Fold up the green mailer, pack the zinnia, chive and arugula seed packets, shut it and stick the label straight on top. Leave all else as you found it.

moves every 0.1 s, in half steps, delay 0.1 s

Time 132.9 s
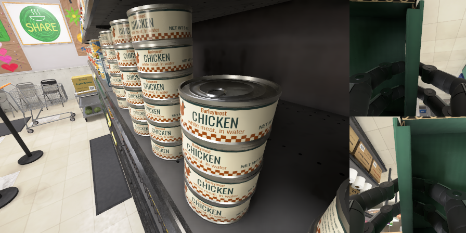C527 R929628286520582446594499533005t519489644i518510644m482510644r482490644e889628372 L986629307520582446594500534005t518512645i518491645m482491643r482511645e969626400

B564518499
B564518500
B564519500
B564518500
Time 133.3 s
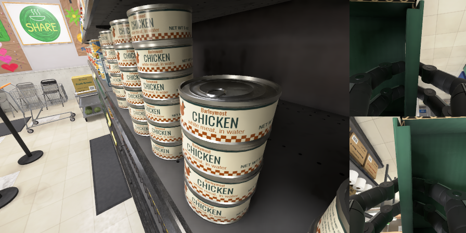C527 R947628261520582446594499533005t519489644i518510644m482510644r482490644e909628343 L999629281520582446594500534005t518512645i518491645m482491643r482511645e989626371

B564518499
B563517500
Rt500510495m500484492r500513494 B562518500
B561517500
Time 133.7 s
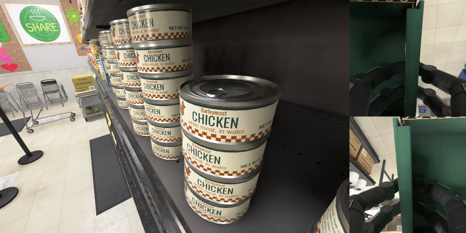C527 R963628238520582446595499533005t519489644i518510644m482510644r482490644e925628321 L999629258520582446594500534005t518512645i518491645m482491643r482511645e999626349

B559517499
B558516499
B556516500
B555516500
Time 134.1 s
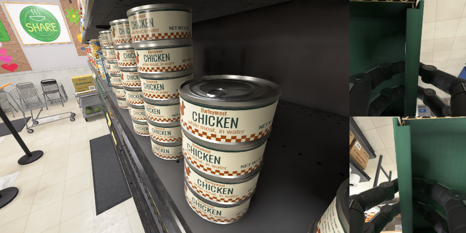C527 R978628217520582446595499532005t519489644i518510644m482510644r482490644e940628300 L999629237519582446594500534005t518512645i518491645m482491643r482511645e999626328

B553515500
B551514500
B549514500
B547513499
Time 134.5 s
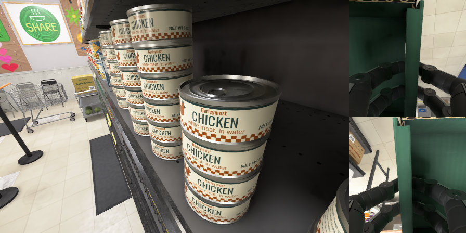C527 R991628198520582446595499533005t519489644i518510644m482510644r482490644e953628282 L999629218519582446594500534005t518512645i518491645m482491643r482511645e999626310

B544512499
B541512500
B539512500
B536510500
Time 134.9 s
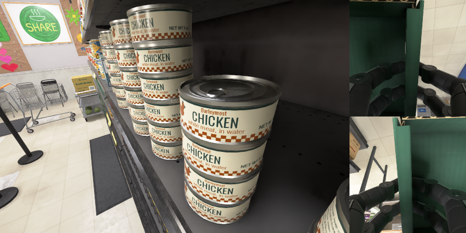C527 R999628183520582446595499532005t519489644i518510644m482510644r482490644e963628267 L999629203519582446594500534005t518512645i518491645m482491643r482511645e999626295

B533509500
B530508500
B527508500
B524507500
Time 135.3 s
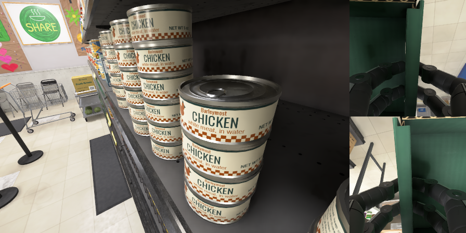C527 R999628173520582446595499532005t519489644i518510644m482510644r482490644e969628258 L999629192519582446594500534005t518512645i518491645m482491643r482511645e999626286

B521506500
B518505500
B514504500
B511503500
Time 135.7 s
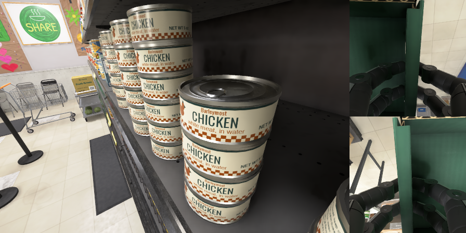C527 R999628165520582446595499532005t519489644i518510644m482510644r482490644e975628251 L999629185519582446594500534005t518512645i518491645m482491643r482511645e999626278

B507502500
B504501500
B502501499
B503502498
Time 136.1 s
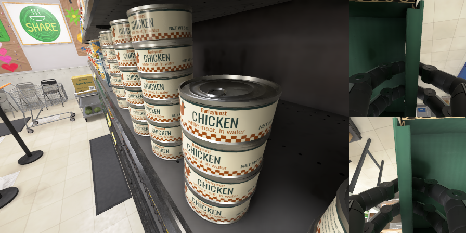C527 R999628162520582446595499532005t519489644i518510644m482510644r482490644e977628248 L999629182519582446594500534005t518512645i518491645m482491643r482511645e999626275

B507504497
B511505496
B515507495
B519510494
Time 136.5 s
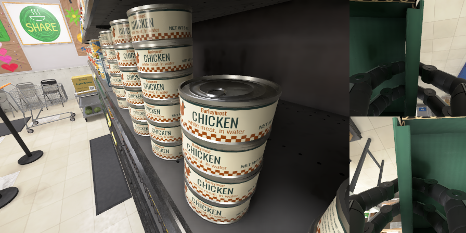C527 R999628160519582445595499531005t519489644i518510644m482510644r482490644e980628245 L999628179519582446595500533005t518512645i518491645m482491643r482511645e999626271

B523512492
B527513490
B530515489
B533517488
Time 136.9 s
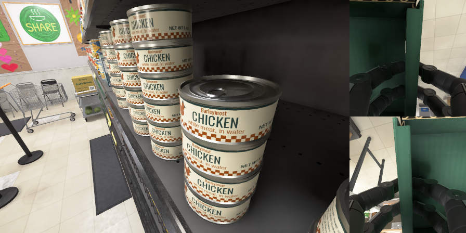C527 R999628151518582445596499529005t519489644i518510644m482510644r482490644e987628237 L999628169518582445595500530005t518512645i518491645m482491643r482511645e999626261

B536518487
B540519486
B543521485
B546523483
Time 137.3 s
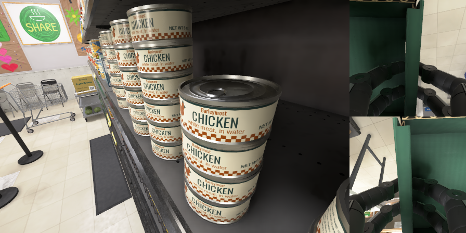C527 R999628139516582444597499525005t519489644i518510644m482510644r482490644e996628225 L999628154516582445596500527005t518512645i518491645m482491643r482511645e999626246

B549524482
B551525482
B553526481
B555527480
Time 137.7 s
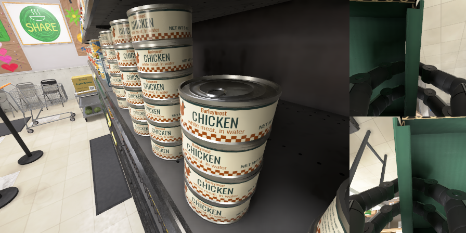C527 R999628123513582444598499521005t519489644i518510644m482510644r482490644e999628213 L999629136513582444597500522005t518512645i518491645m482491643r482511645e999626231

B557528479
B559529479
B560530479
B562530478
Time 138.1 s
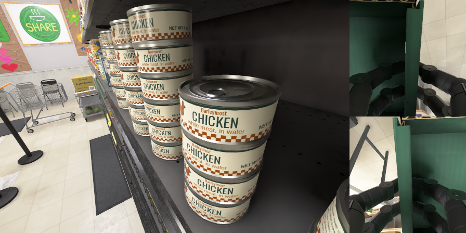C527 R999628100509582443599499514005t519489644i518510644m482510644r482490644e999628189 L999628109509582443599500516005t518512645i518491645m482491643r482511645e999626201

B563530477
B564531477
B563531477
B564531477
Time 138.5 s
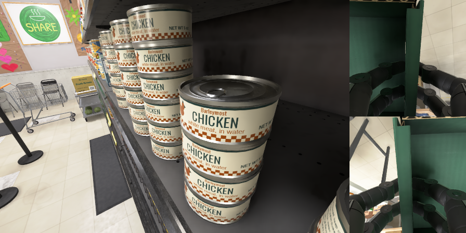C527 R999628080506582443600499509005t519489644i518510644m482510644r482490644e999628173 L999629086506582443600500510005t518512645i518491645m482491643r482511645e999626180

B564531477
B564532477
Rt499510495i501487494m501484492r501513494 B563531477
Ri501487494m501484492r501513494 B563531478
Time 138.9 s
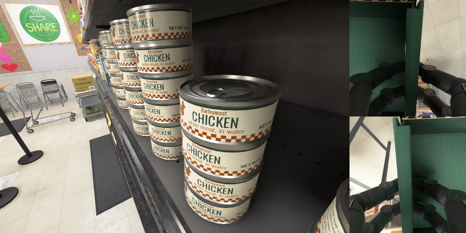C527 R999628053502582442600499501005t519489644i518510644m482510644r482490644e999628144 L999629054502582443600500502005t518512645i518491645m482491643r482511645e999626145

Ri501487494m501484492r501513494 B562530478
Ri501487494m501484492r501513494 B560529478
Ri501487494m501484492r501513494 B559528479
Ri501487494m501484492r501513494 B557528480
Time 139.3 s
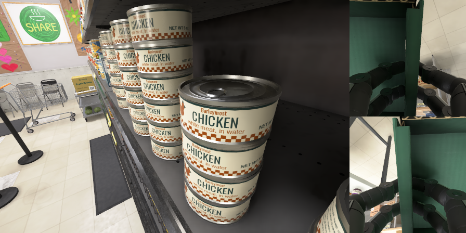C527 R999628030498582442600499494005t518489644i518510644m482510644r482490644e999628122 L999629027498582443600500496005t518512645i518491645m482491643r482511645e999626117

Ri501487494m501484492r501513494 B555528480
B553526481
B551525482
B548524483
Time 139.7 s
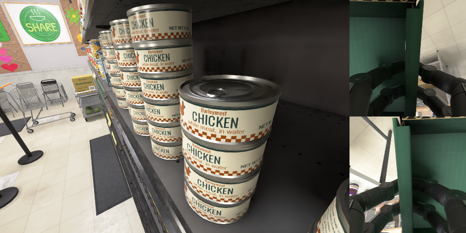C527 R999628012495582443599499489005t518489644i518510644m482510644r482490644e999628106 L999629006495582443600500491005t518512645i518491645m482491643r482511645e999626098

B545523483
B543521484
Lr500487495 B540520486
B537518487
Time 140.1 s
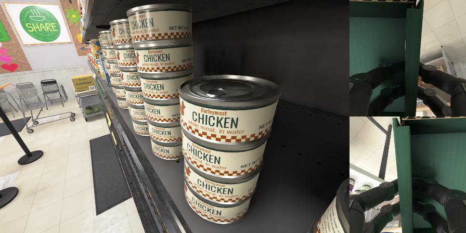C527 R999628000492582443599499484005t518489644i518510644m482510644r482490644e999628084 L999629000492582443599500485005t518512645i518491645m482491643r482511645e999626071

B533516488
B530515489
B526513491
B523512492
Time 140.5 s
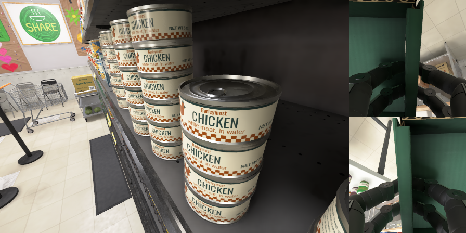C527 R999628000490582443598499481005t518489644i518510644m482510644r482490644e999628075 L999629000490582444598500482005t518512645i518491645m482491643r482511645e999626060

B519509493
B515508494
B511506496
B507504497
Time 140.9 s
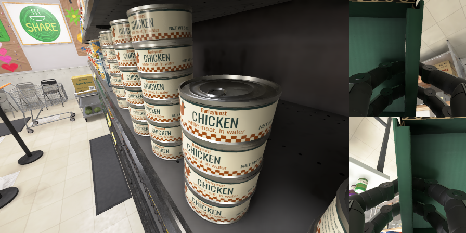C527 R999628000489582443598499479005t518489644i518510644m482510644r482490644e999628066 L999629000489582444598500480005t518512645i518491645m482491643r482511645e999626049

hold
hold
hold
B501500500
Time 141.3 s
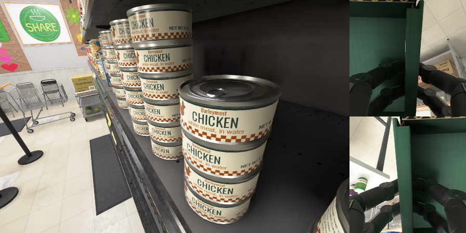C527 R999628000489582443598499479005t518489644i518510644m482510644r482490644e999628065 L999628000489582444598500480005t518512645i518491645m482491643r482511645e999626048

B502501499
B504502498
B507504497
B510505496
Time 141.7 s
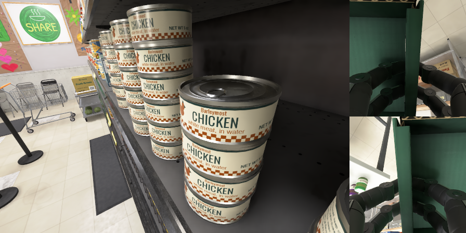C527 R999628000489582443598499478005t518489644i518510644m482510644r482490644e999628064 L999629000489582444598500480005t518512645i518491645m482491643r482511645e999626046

B513506495
B515506494
B518508493
B520509492
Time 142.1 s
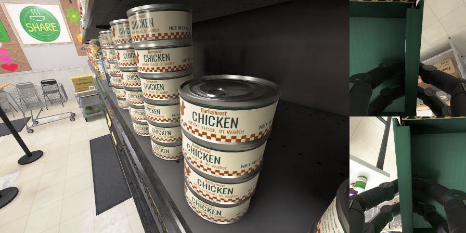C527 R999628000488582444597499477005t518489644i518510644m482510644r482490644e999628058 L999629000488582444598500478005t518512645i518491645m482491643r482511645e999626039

B522510491
B525511490
B528513489
B530514488
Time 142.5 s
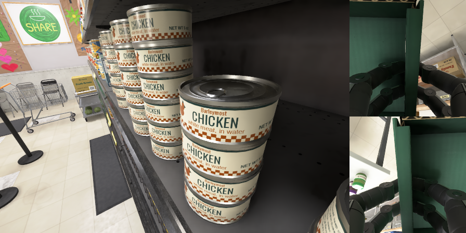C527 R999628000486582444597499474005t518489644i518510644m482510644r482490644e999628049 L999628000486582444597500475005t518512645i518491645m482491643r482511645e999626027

B532514488
B534515487
B537516485
B539518484
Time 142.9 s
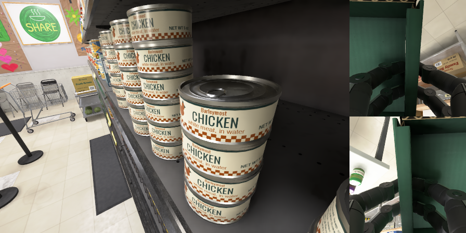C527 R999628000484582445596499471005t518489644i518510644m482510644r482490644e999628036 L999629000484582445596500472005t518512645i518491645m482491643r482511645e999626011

B541518484
B543519483
B545520482
B547521481
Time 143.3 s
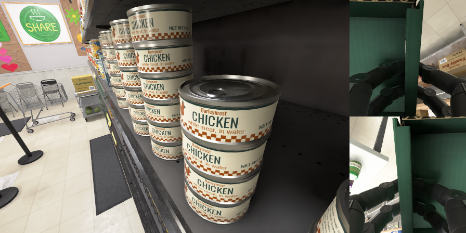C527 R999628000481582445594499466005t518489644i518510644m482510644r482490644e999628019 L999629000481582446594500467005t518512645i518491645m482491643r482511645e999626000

B549522481
B551522480
B553523479
B554523478
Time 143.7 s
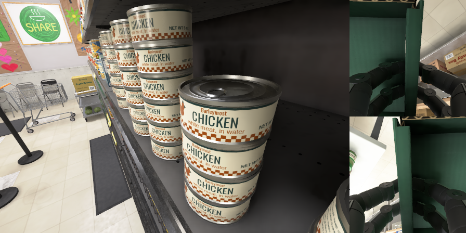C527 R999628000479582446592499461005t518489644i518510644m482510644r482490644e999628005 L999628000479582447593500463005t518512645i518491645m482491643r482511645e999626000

Rt501509496 B555524478
B556525478
B558526477
B559526477
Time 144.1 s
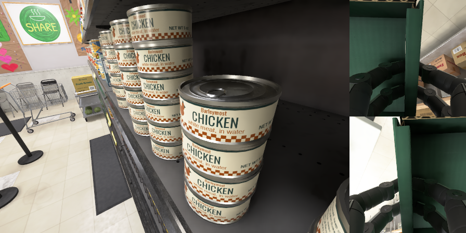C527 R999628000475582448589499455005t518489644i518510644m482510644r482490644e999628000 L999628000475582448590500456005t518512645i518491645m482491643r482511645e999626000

B560526476
B562527476
B563527475
B563527475
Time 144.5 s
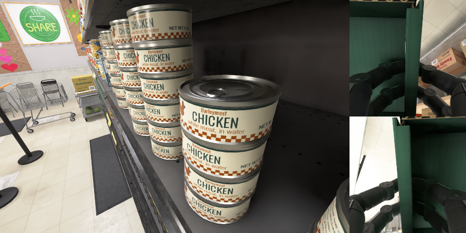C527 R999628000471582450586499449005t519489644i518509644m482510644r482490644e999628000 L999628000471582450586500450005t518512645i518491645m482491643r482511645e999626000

B563527475
B564528475
B565528474
B565528474
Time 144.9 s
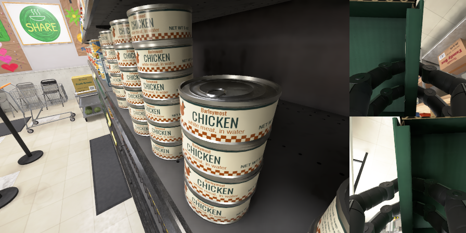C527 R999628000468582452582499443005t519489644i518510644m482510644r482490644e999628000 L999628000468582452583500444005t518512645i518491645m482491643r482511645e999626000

B565528474
B565529474
B566529474
B566528474
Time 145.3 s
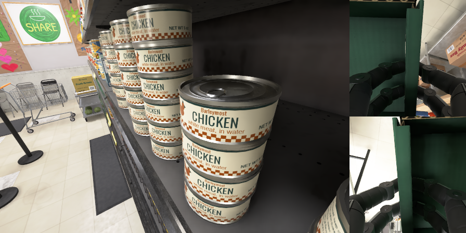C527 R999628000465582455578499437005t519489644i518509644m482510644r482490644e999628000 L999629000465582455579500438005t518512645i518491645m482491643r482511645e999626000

B565528474
B564528474
B564528475
B564528475
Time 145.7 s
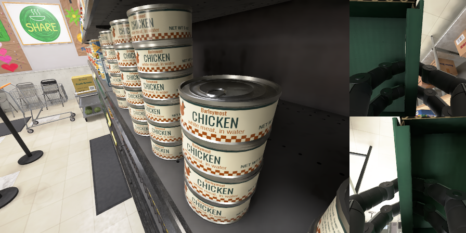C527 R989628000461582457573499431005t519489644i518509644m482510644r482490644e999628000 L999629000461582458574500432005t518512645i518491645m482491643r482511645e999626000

B564528475
B563527475
B562527476
B561526476
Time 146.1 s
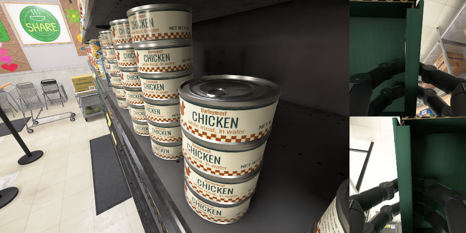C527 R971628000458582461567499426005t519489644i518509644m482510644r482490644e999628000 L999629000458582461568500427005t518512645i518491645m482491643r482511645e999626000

B559526476
B558525477
B557525477
B556525478
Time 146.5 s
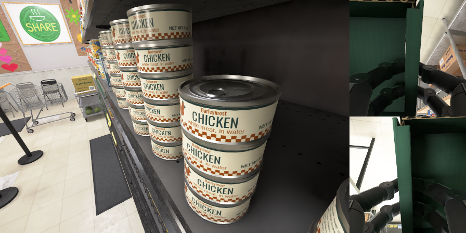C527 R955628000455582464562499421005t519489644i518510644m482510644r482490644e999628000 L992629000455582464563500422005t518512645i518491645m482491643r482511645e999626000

B555524478
B554523479
B552522480
B549522481
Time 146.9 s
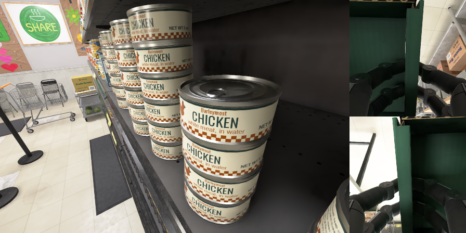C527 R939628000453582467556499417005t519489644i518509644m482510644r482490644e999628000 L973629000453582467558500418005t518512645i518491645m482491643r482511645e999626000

B547522481
B546521481
B544520482
B542518483
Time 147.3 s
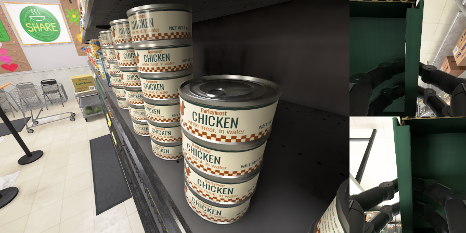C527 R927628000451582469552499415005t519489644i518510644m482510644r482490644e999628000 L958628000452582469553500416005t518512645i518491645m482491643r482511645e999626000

B540518484
B538517485
B536516486
B534514487
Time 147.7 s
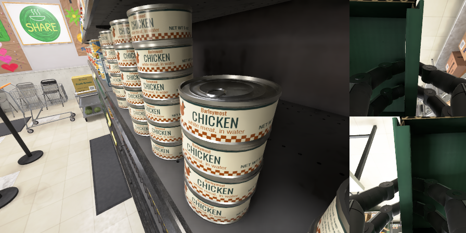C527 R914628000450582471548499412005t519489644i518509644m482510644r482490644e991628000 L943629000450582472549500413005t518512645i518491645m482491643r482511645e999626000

B531514488
B528513488
B526512489
B524510491
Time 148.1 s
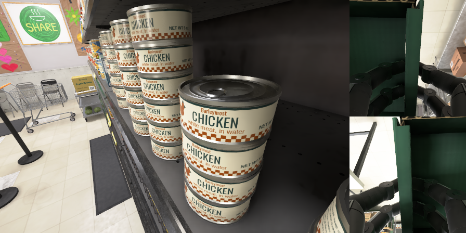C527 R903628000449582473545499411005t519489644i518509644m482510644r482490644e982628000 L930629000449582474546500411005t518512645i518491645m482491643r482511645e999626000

B522510492
B519509492
B516508493
B513506495
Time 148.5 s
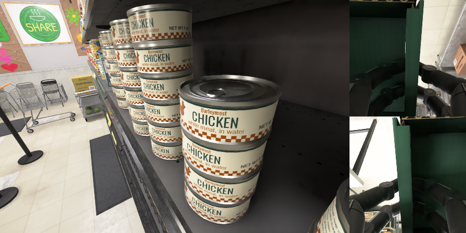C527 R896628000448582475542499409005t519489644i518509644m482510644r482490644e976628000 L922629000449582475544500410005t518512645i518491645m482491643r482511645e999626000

B511505496
B508503497
B506502498
hold
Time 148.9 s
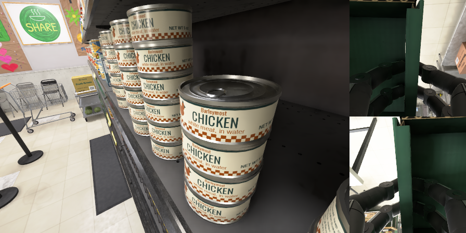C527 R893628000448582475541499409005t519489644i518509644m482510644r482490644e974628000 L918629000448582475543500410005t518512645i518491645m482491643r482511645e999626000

hold
hold
hold
B501500500
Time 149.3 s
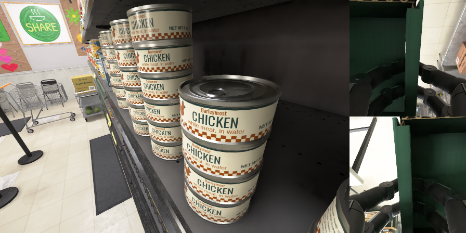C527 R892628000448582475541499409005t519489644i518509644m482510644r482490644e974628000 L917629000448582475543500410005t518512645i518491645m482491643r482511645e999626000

B503500500
Ri501488495m501484492r501513494 B507500500
B510500500
B514500500
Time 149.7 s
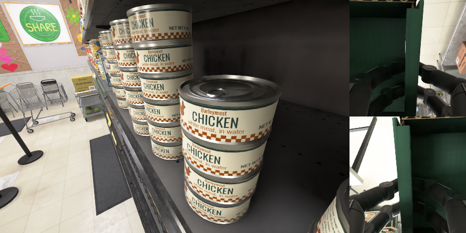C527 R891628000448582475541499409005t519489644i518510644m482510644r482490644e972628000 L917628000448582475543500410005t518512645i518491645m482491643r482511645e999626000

Ri501488494m501484492r501513494 B518501500
B521501499
B524501499
B528500499
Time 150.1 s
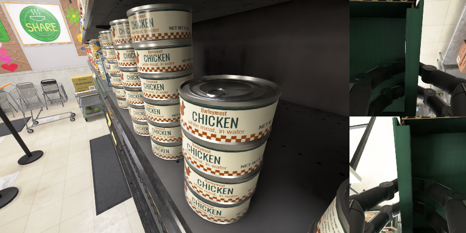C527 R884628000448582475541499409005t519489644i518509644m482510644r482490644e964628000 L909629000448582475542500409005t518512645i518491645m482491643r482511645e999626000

B531500500
B534500500
B537501500
B540501499
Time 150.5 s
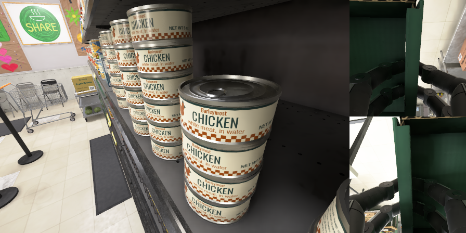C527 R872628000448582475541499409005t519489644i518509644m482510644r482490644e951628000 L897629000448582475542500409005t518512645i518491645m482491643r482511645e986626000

B542501499
B545501499
B548501499
B550501499
